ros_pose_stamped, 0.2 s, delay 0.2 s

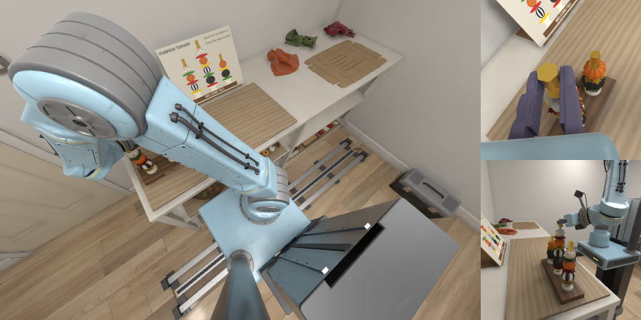R 459 194 288, 54 -78 -30, -82 -57 1, 17. Camera -8 147 700, 37 -27 -89, -58 -81 0
pose: {position: {x: 0.4586, y: 0.1938, z: 0.2879}, orientation: {x: 0.717, y: -0.371, z: 0.521, w: 0.277}}
gripper: {position: 0.0171}

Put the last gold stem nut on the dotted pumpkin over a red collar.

pose: {position: {x: 0.4586, y: 0.1933, z: 0.2810}, orientation: {x: 0.717, y: -0.372, z: 0.520, w: 0.277}}
gripper: {position: 0.0101}
